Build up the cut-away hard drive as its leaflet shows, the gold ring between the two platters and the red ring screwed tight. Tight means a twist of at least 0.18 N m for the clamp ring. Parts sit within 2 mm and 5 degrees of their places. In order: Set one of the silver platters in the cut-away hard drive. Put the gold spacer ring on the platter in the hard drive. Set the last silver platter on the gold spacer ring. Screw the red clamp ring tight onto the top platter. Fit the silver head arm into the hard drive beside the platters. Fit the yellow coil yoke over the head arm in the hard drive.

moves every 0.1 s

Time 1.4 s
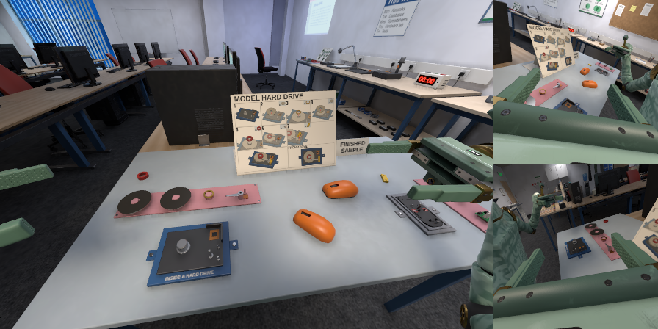C537 R557550304400509505505501600110e606604260 L433543284580506560561495421110e377592203

hold
R497502501500500499500 L499502504499499501500
R492506502500500496492 L498507510497497502500
R483512504500499492500 L496514521493494503500
R475518506500499488494 L494521531490491505500
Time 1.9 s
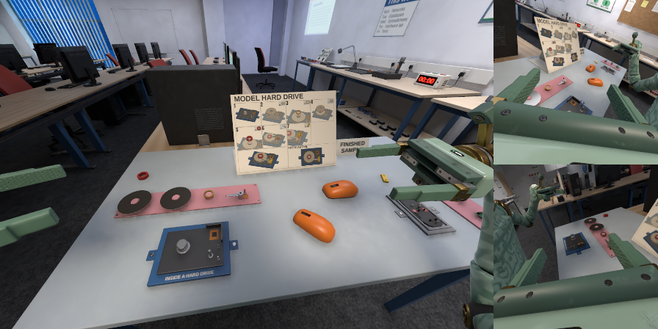C537 R551553305401517504504500600096e607603261 L432547291575514564565492425110e375590204

R471523509500499485500 L492526537488489507500
R470524510500499484494 L491528537487488507500
R470524510500499483500 L490529536487488507500e492482519
R472524510500499483494e506482519 L488529534487488507500e496487523
R474523510500499483500 L487528532486487507500e498490525
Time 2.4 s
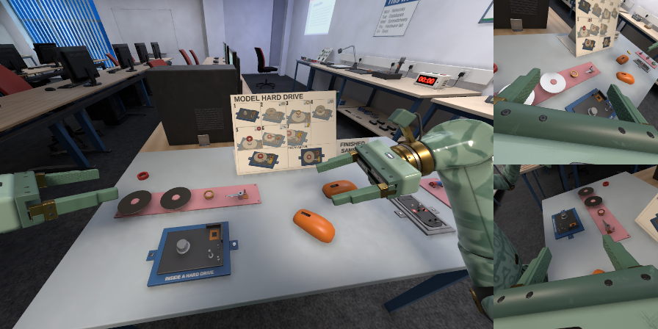C537 R535567311411545501501499600084e612595267 L427563310558539572581485443110e369579213

R475522511500499484494 L486528530486487508500
R477520511501499484500 L486527528487487508500
R480519510501499483497 L486526525487488507500
R481518510500499483500 L485525523486488507500
R482517511500499484500 L485525521486487508500
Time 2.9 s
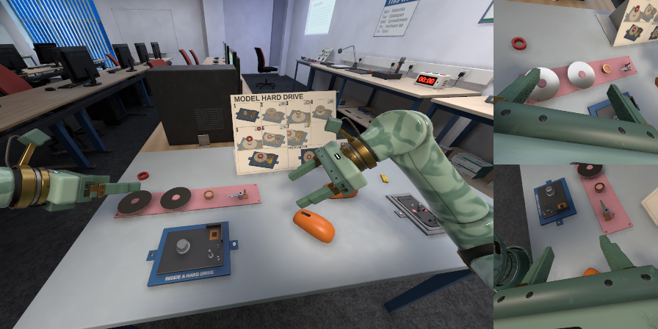C537 R523578316429570499497499600075e611583282 L419578325535563569593485466110e370576227

R483516511500499484500 L485524519487487508500
R485514511500499484500 L485522517487488507500
R486511511501499484500 L485520514486488507500
R487510510501499484500 L486519512486488508500
R490507508500500487500 L486518511487488508500
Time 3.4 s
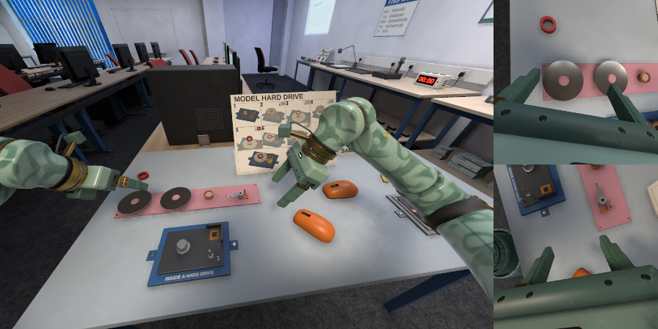C537 R516585322453588498495500600075e600574297 L411589333511582555599493490110e374571240

R494504506500500491500 L487516509487489507500
R497502503501500495500 L490512506490491506500
L493507504493493504500
L496503501496496502500
hold
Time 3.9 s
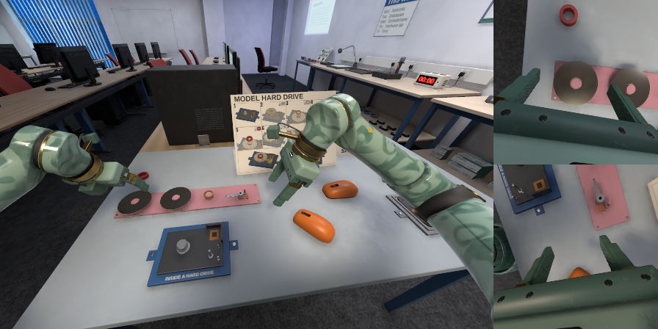C537 R514586323459591498495500600075e596571301 L407594336499590544600499504110e378567249

L500500499500500501500
hold
hold
L501502500e498497500
L502506500e498497499
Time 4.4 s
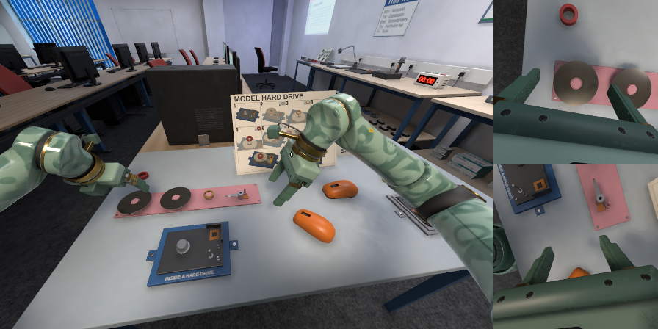C537 R514586323459591498495500600075e597571301 L407595336498590544600500504110e377566249

L503512499e499500498
L505518499500501500500e500505497
L504521499
L503521499
L501517499
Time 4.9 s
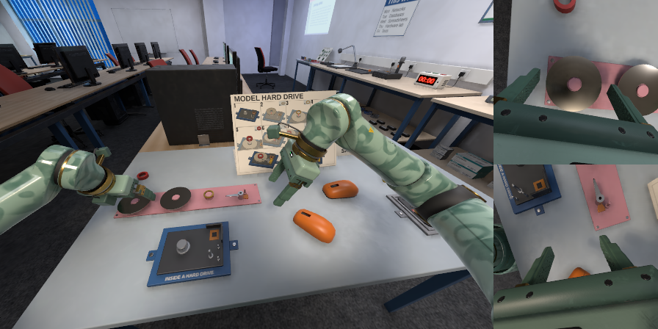C537 R514586323459591498495500600075e597571301 L409605335498590543600500503110e378569248

L500511499
L500505499
L500501500
L500499500500500500480
hold
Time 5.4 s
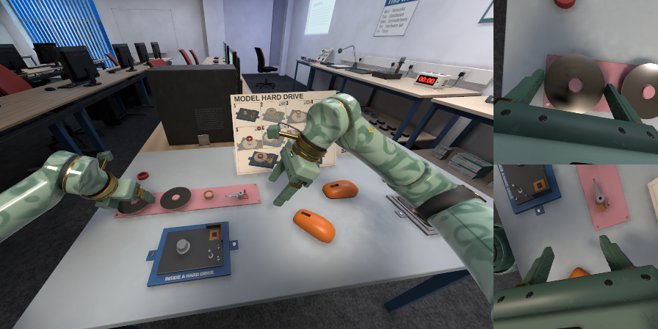C537 R514586323459591498495500600075e597571301 L409607336498590543600500503094e378570247

hold
hold
hold
L501499499500500500495
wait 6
L500499499
hold
hold
L500498500
L500495500
L500490499
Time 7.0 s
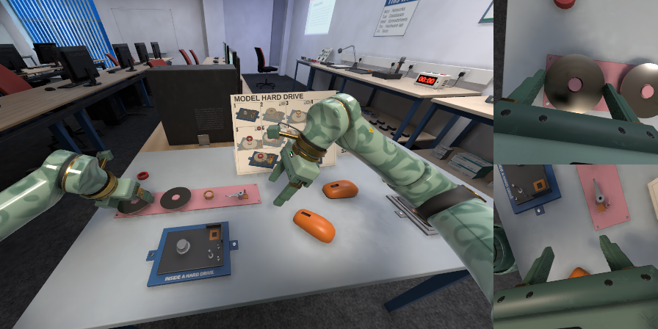C537 R514586323459591498495500600075e597571301 L409607335499590543600500503094e378570247

L500482499
L501476498
L507476494
L514480489
L525486482
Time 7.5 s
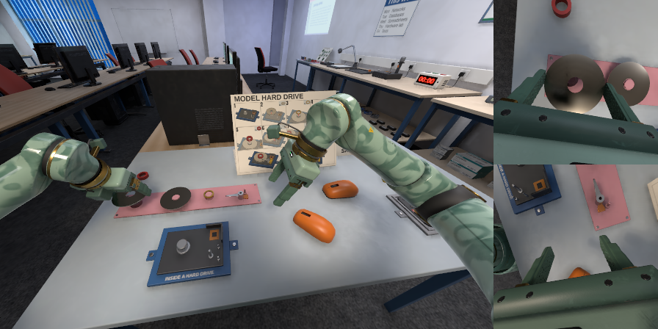C537 R514586323459591498495500600075e597571301 L412596333498590544600500503094e377565248

L533493476
L537498472500501499500e499494501
L539500470e500493503
L539499470e503492507
L540500470e506491511
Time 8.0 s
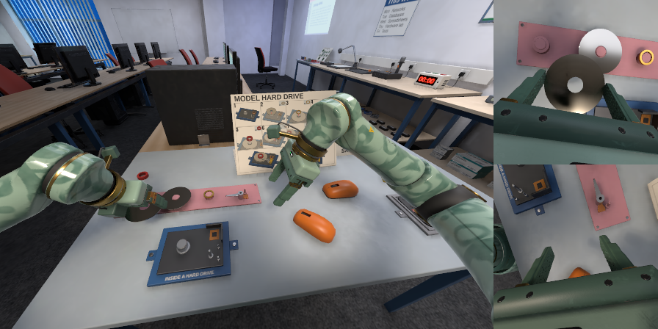C537 R514586323459591498495500600075e597571301 L431594319499590544600500502094e377562250

L540500470e508488514
L539500470e511486517
L539499471e514483520
L538500472e516482522
L532503476e516485520
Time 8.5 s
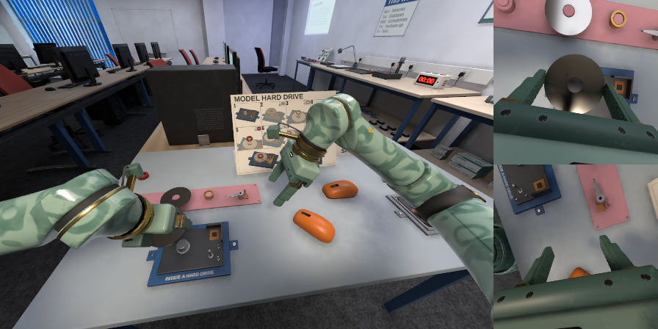C537 R514586323459591498495500600075e596571301 L452594304499590544600500503094e383554259

L524507481e513489515
L513508489499501499500e508494508
L506506495e503497503
hold
hold
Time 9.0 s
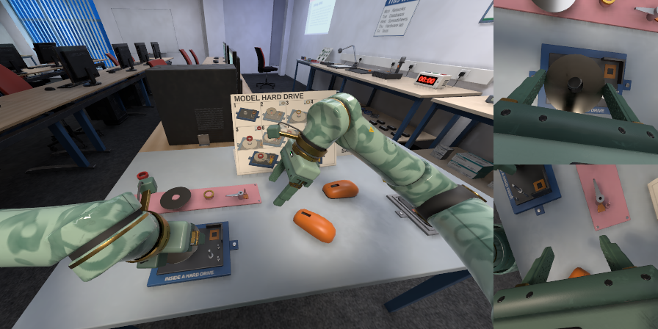C537 R514586323459591498495500600075e597571301 L459598298499590543600500502094e387550263

L500500499
hold
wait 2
L500500500
hold
L500501501
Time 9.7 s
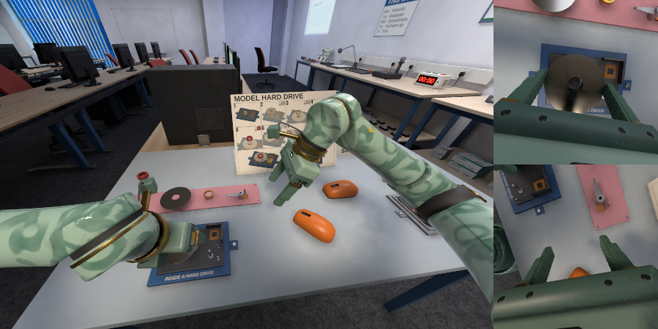C537 R514586323459591498495500600075e597571301 L459598298500590543600500502094e387551263

L500503501
L500504501
L500504500
L500504500
L500504500
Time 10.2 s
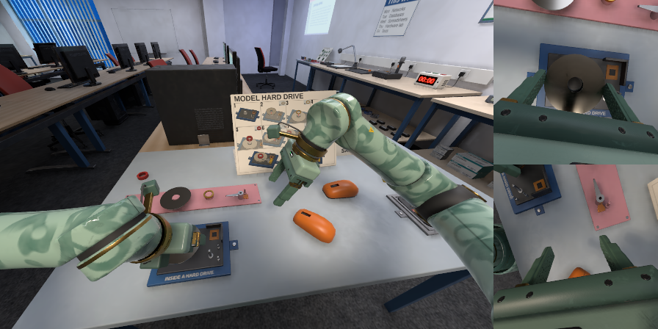C537 R514586323459591498495500600075e597571301 L459600299499590543600500502094e387552263

L500504500
L500505499e500498500
L500505499e500496500
L500504499e500496500
L500505499e500498500
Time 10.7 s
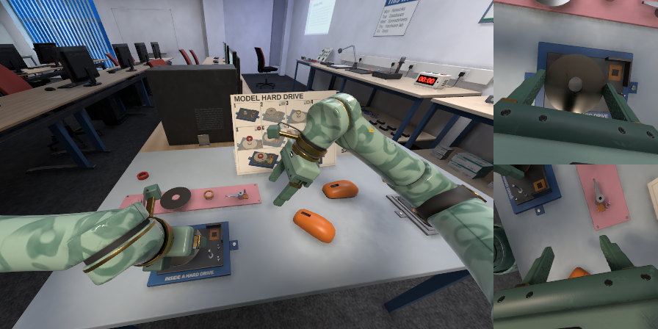C537 R514586323458591498495500600075e597571301 L458603299499590544600500502094e387551263

L500505499
L500504499
L500504499
L500504499
L500503499
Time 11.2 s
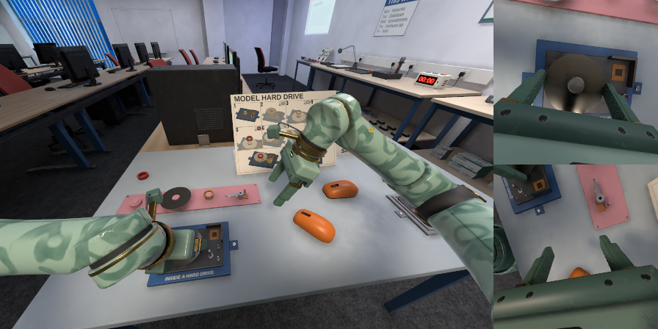C537 R514586323458591498495500600075e597571301 L458606299499590544600500502094e387552263

hold
hold
L500500499500500500511
hold
hold
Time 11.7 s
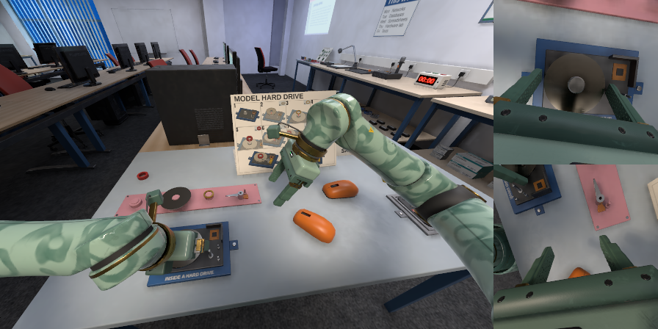C537 R514586323458591498495500600075e597571301 L458606299499590544600500502105e387553263

hold
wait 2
L500494500
L500487500
L501478501
L501473504500500500493
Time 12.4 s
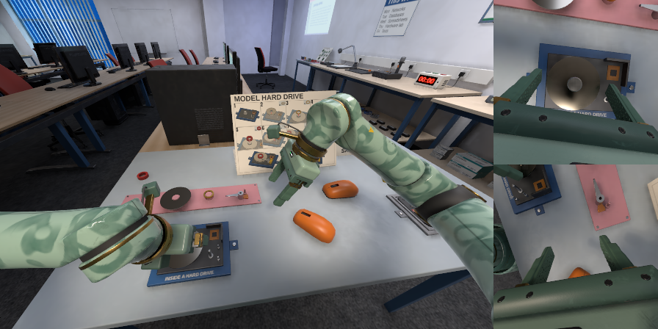C537 R514586323458591498495500600075e597571301 L459599300500590544600500502104e387550263

L503476516500502500500
L505484528500504500488
L507493540500505500500
L509499547500506500491
L510502550500507500500
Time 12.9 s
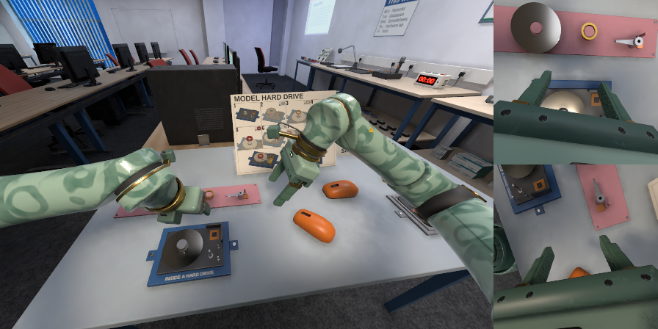C537 R514586323459591498495500600075e597571301 L462594319503590543600500493076e392547267

L510502551501507500500
L509501550501507500500
L508501546501507500500
L507501535501505500500
L505501523501503500500
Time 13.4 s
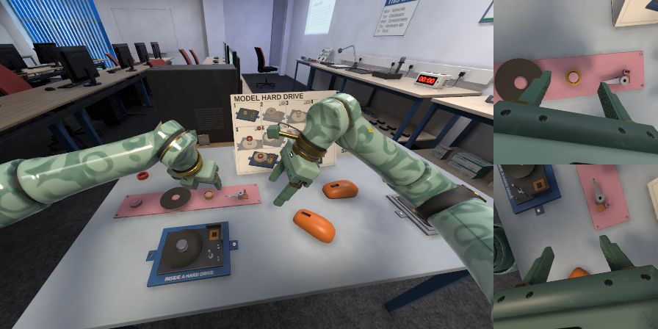C537 R514586323459591498495500600075e596571301 L466595341508591542598500482076e403548275

L502500511
hold
hold
L500500500501500500500
hold
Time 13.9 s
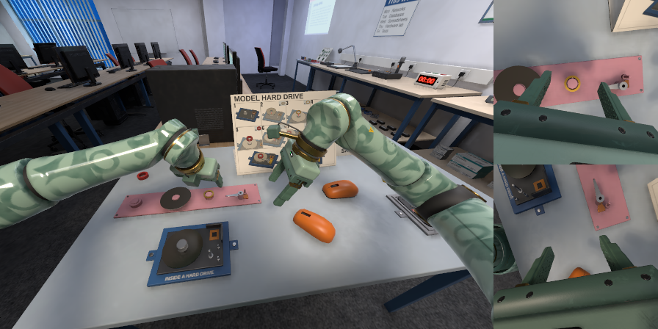C537 R514586323458591498495500600075e597571301 L467595344508590543598500481076e404549276

L500500499500500500493
L500502499
L500506499500500500475
L499512499
L499516498
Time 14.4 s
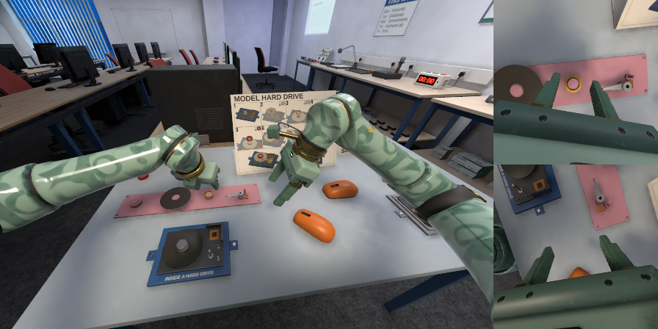C537 R514586323458591498495500600075e596571301 L466599343508590542598500481050e404551276

L500517498
L500516499
L500512500
L500508499
L500503499
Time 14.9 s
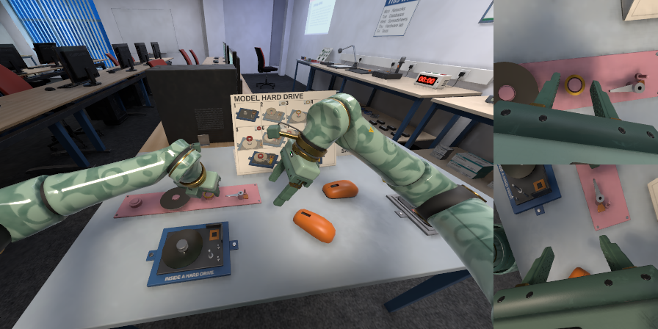C537 R514586323459591498495500600075e597571301 L466606343508590542598500481050e404555275

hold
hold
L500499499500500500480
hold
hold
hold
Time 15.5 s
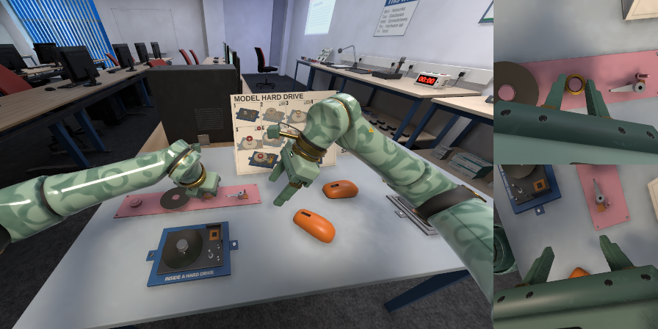C537 R514586323458591498495500600075e597571301 L466606343508590542598500481032e404555275

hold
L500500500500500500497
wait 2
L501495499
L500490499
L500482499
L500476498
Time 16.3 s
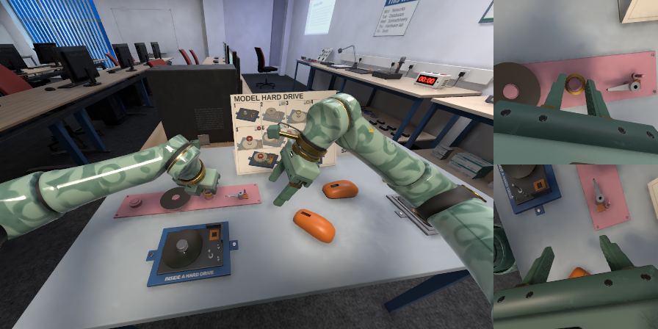C537 R514586323458591498495500600075e597571301 L466602343508590542598500481032e404553275

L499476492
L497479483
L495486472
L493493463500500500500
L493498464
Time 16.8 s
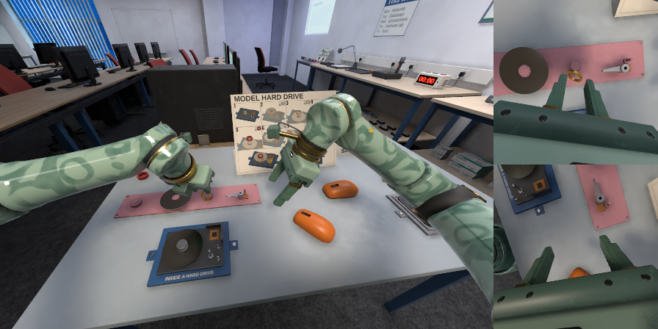C537 R514586323458591498495500600075e597571301 L464593332508590543598500481029e397547271

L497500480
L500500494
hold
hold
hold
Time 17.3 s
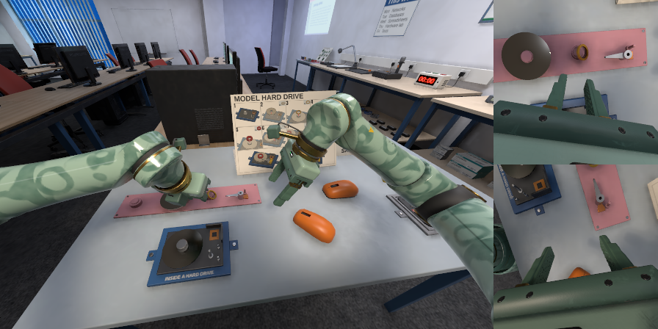C537 R514586323459591498495500600075e597571301 L463593327508590543598500481029e395547270

R504499499 L502500500500502501500
R510500499 L504501501499505502505
R517500499 L506502501497510504500
R522499498 L508503502496514506508
R525499498 L509504503495515506500
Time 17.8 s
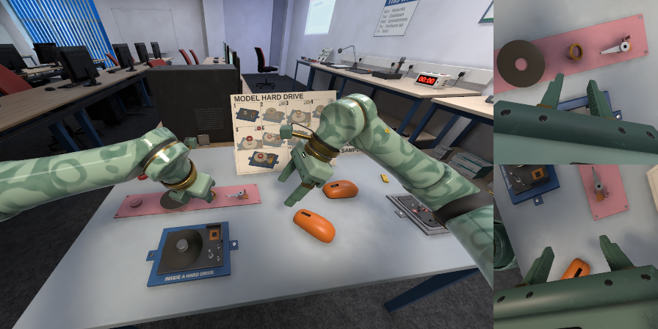C537 R522586323458591498495500600075e602570297 L466595328508593537594506465039e398546272

R525499498 L509504502495516506503
R519499498 L508503502495516507500
R512499499 L508503503495516507504
R506500499 L507503503495516506500
L505502503495516506504
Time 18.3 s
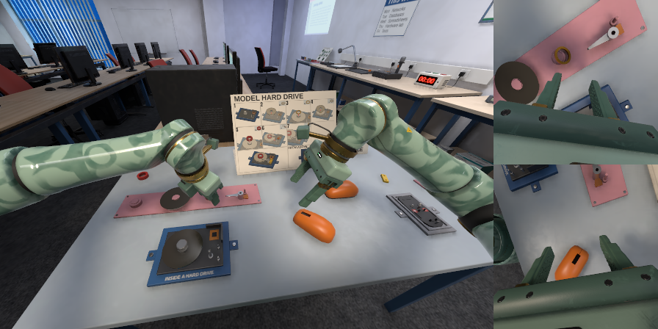C537 R530586322458591498495500600075e609568292 L470597330506597525578511438050e405543276

L504501503495516507500
L505501504496516507504
L504501504496517506500
L503500504495517506504
L502499505495516507500
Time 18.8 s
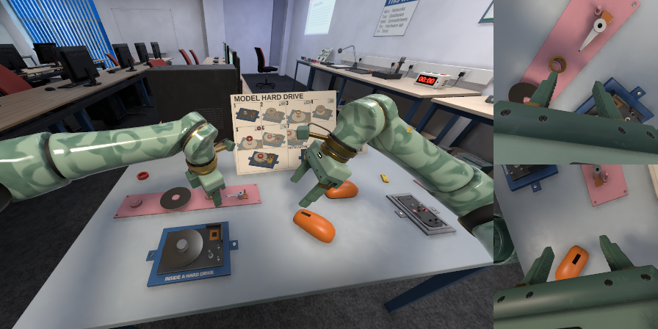C537 R530586322459591498495500600075e610568292 L473597332500599515554512416058e414539279

L502499506495516507500
L501500505495516507500
L500499506495516506500
L500499507496516506500
L499500507496516507500
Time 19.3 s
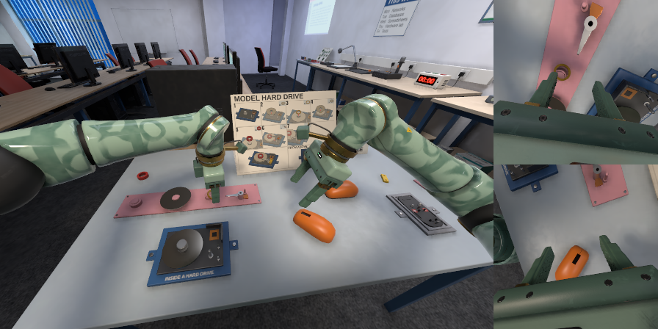C537 R530586322459591498495500600075e609568292 L473597336492599507525509404058e424535282

L499499508495516507500
L499499508495516507500
L499499509496516506500
L499499509496515506500
L499499507497511505500
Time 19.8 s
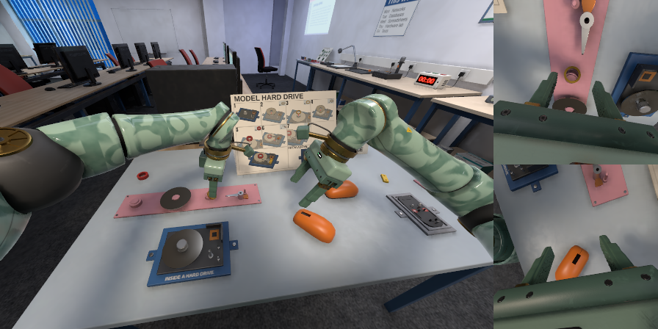C537 R530586322459591498495500600075e609568292 L472597340481598502496501400058e436534283

L499499504498507503500
L499499502
L499500500500501501500
hold
hold
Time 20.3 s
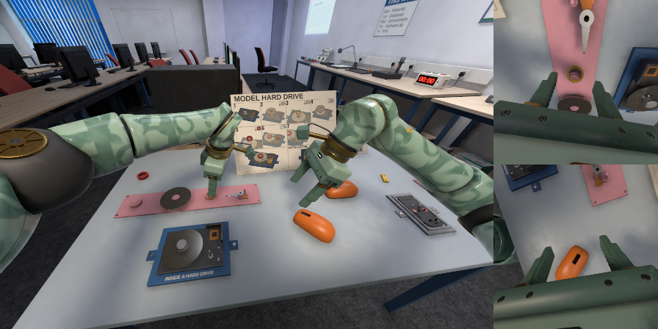C537 R530586322458591498495500600075e609568292 L472597341479598502491500400058e439534283

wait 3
R500499499
hold
hold
L499503499
L499509499500500500492
L497515500
L496518500
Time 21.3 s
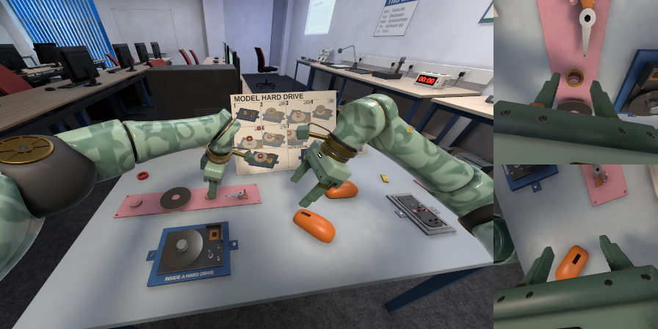C537 R530586322458591498495500600075e609568292 L471602341479598502491500400050e439536284

L496516499
L497514499
L498510500
L499506500
hold
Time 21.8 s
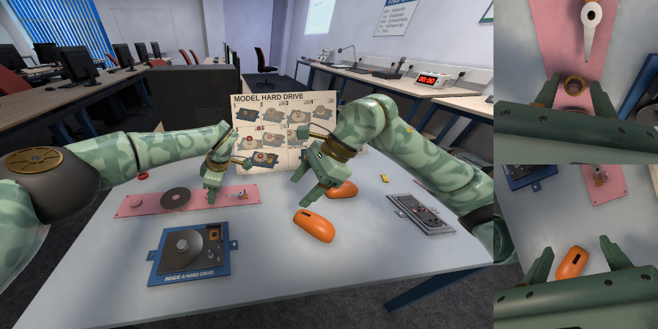C537 R530586322458591498495500600075e609568292 L470608341479598502491500400050e438540284

L500500499
L500499499500500500480
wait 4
L500500499500500500497
hold
hold
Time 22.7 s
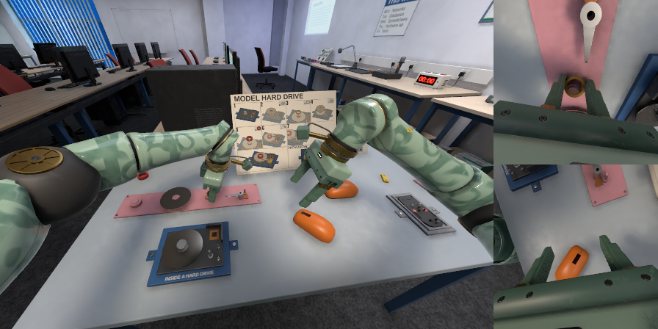C537 R530586322458591498495500600075e609568292 L470608341479598502491500400032e438540284

L500495499
L500489499
L500481499
L499475498500500499500
L499475493501497497500
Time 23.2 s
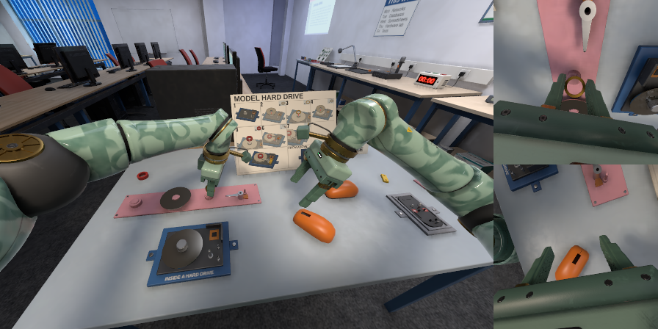C537 R530586322458591498495500600075e609568292 L470599341480598502492500400032e437536284

L498480485502494495500
L496489476502492491500
L496495470503489488500
L496498468503488487500e450508488
L496499468503487487500
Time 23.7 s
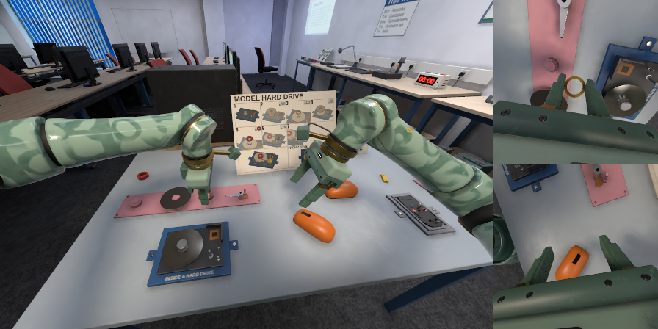C537 R530586322458591498495500600075e609568292 L468595327498600506510506401032e416533279

L495500469502487487500
L495500469502488487500
L494499470503488487500
L494499472503487487500
L493500473502487487500
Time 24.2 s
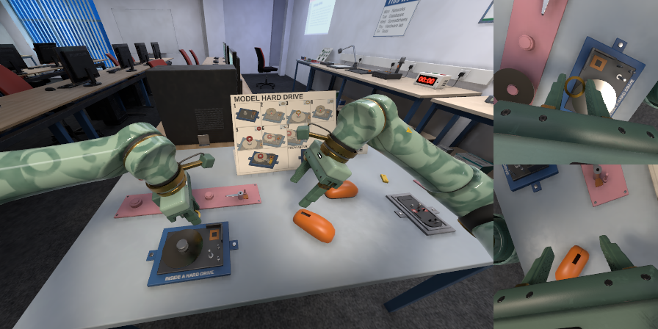C537 R530586322458591498495500600075e610568292 L465595312519597514534507406032e393541269

L492500473502488487500
L492499474503488487500
L492500477503488488500
L493504482502491490500
L495508487501494493500
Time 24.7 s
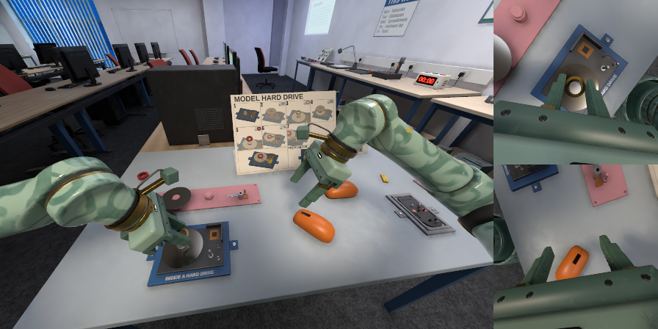C537 R530586322458591498495500600075e610568292 L461596300535590524553502415032e378550254

L497509493500497496500
L499508497
L500505499
hold
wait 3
L501501500
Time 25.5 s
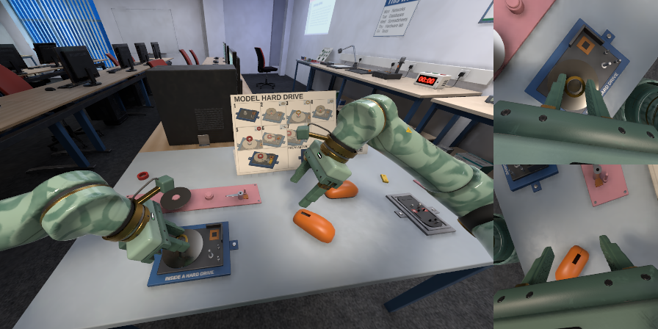C537 R530586322458591498495500600075e609568292 L460599299537590524555500416032e376553251

L501502500
L500503499
L500504499
L500505499
L500505500
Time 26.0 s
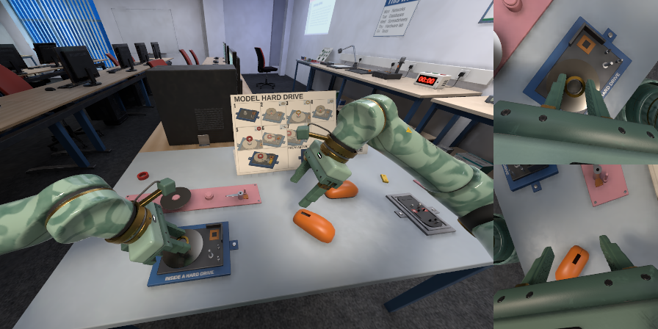C537 R530586322458591498495500600075e609568292 L460601299537590524555501416032e376554251

L500505500
L500504499
L500504499
L500504499
hold
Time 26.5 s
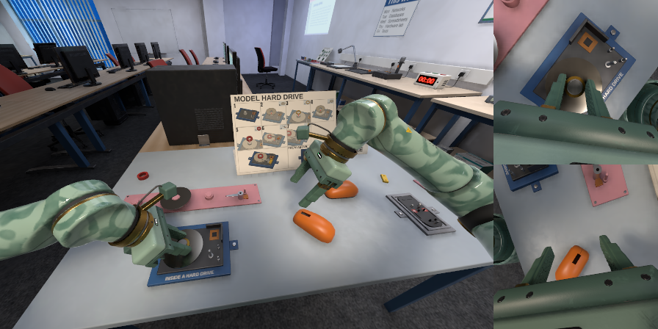C537 R530586322458591498495500600075e609568292 L460604299537590525555501416032e376556250

L500501499
hold
hold
L500500499500500500512
hold
hold
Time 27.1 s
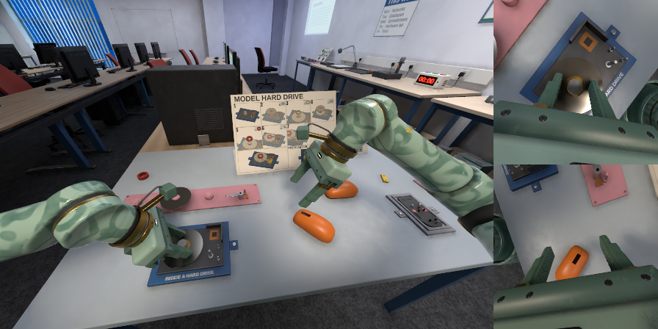C537 R530586322458591498495500600075e609568292 L460604299537590525555501416044e376556250

hold
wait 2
L500495500
L500490500
L500482501500499500500
L499477503500498500510
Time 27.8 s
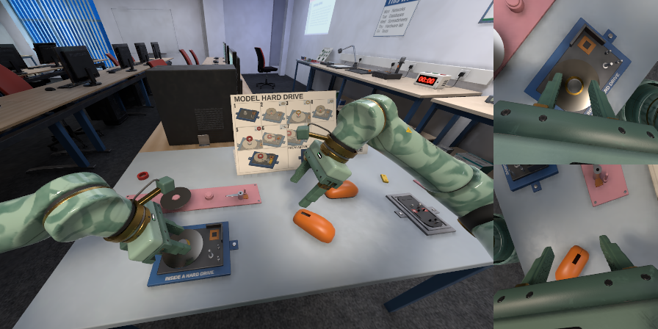C537 R530586322458591498495500600075e609568292 L460599300537590525555500417044e376554251

L497480510500495500500
L495487517500491500514
L492494524500486500500
L490499528500484500514
L489501530500483500500
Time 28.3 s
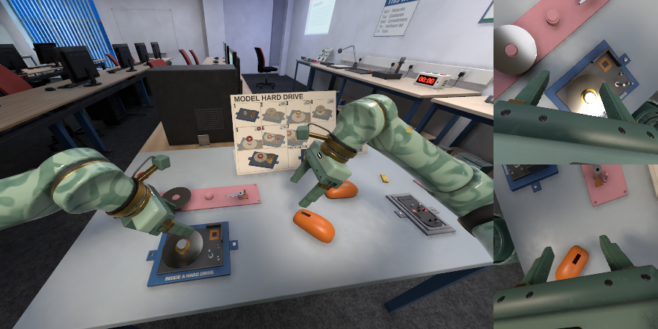C537 R530586322458591498495500600075e609568292 L456595311531590532572500431082e378551253

L488501529500483500514
L487500528501482501500
L487500528501482501511
L486500527500483500500
L486500526500483500500
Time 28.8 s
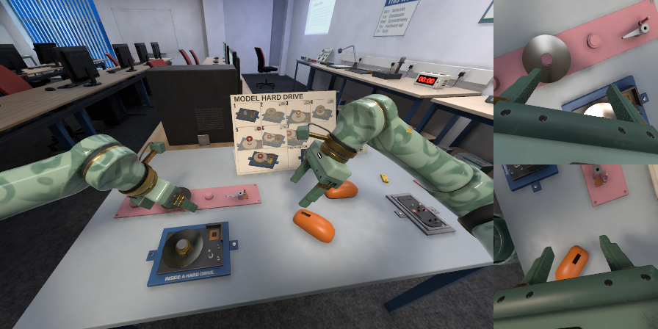C537 R530586322459591498495500600075e609568292 L449595326519590539591500458107e382551258

L485499525500483500500
L485500524501483501500
L485502522501483501500
L487503520500485500500
L490503515500489500500
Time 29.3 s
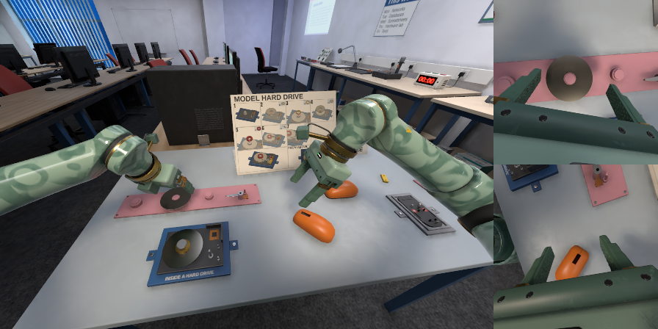C537 R530586322459591498495500600075e609568292 L441596339506590543599500486107e386550263

L494502509500493500500
L497501504501496500500
hold
hold
hold
L500502499
